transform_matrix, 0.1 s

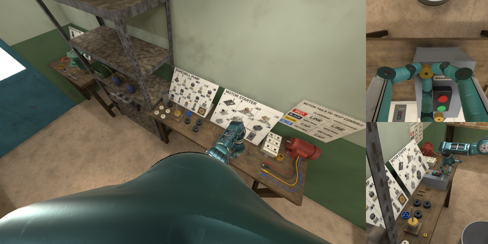R 417 -266 99, 2 1 -100, 81 59 2, 19, tips 0 -19 152, 15 8 152, -16 9 152. Base. Camera 98 12 926, 51 9 -86, 17 -99 0
matrix: -0.587 0.810 0.017 0.417 0.810 0.587 0.009 -0.266 -0.002 0.019 -1.000 0.099; gripper: 0.019; thumb: 0.000 -0.019 0.152; index: 0.015 0.008 0.152; middle: -0.016 0.009 0.152
base: 0.000 0.000 0.000

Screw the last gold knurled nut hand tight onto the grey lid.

matrix: -0.112 0.993 0.037 0.417 0.994 0.112 0.007 -0.266 0.003 0.038 -0.999 0.100; gripper: 0.005; thumb: 0.000 -0.008 0.147; index: 0.002 0.001 0.145; middle: -0.005 0.002 0.146
